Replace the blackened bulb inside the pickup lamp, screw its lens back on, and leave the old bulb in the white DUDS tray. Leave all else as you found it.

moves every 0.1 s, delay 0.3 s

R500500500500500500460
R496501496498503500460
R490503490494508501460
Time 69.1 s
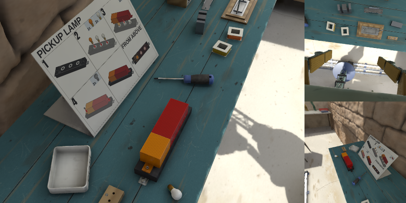C547 R621638528500600500543500590176e672455486

R484507483490513502460
R480510477487518502460
R475511473484521503460
R472511472483522504460
R473513471482523504460
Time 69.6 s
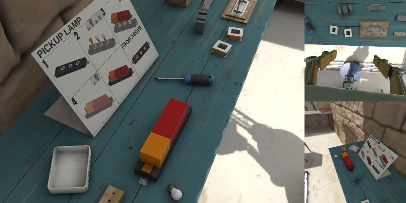C547 R616640523498600491556509583142e670457488

R472513471481524505462
R472514471481524505500
R472514471481524506500
R472515471481524506500
R473516472481524506500
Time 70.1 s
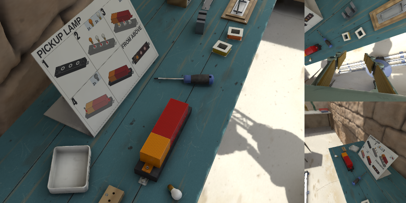C547 R601646507485593466583531547070e662466495

R473517472481524505500
R473517472482525505500
R473517472482525505500
R473517472482525506500
R473518473482525506500
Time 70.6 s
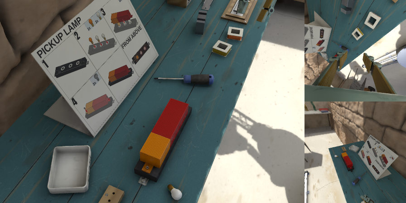C547 R586655492461578451590542496068e654478504

R474518473482524505500
R474519473482524505500
R474521473483525505500
R475521474483525505500
R475521474483525505500
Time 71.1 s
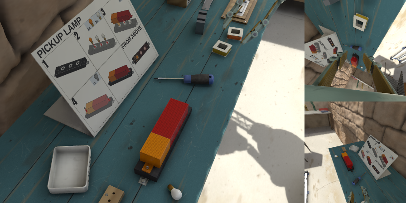C547 R572664477435559452575538445068e641495508

R475522475483525504500
R476522475484524504500
R480520477485522504500
R482519480487521504500
R486515484490517504500
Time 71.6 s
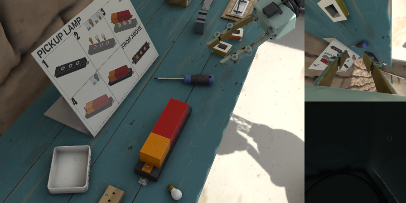C547 R558675464415543470541518410068e619519499

R489511488494512503500
R493507493496508502500
hold
hold
hold
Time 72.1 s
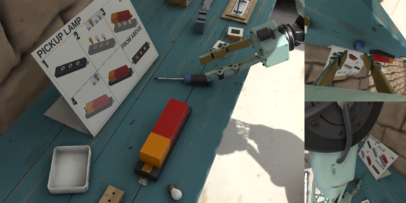C547 R550683456407535487514501401068e601538477

R500500499
hold
R499501499
R494507498
R490513498
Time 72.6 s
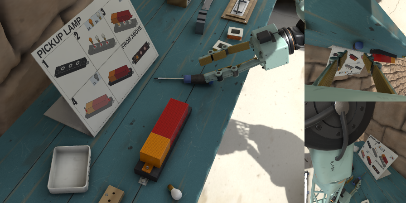C547 R549683455407534489512500401068e599540474

R491516498
R496515499
R500514500
R501512500
R500506500
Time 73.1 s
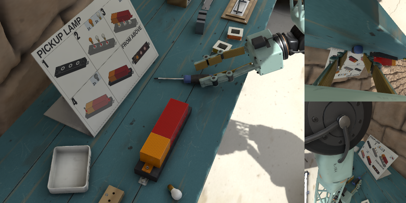C547 R546688454407534489512500401068e597544472

hold
R500500500
R501500500500499500460
R500500500500499500460
R500500501500500500460
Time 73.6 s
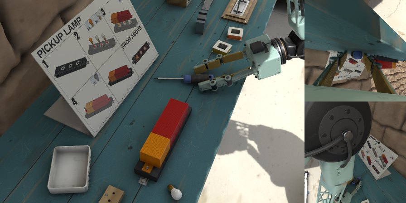C547 R546692454407534489511500401068e596549472

R500500500500500500460
R500500500500500500460
R500500500500500500462
hold
hold
